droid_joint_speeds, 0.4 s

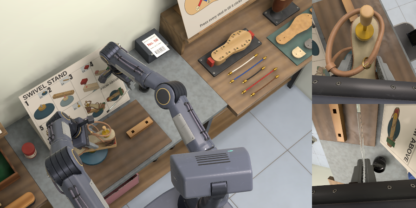R joints 4 76 17 27 -47 99 -88, 629 -251 946, -29 -20 -93, 95 8 -31, 4. L joints -12 61 -5 73 16 60 64, 529 11 927, -23 -45 -86, -89 45 0, 50. Torso joints 589. Base. Camera -161 325 2590, 35 -32 -88, -62 -78 4

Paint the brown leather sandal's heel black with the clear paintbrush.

[0.00, -0.43, -0.37, 0.73, -0.63, -0.79, 0.08, 1.00, 0.00, 0.00, 0.00, 0.00, 0.00, 0.00, 0.00, 0.70, -0.001, 0.000, 0.000, 0.000]
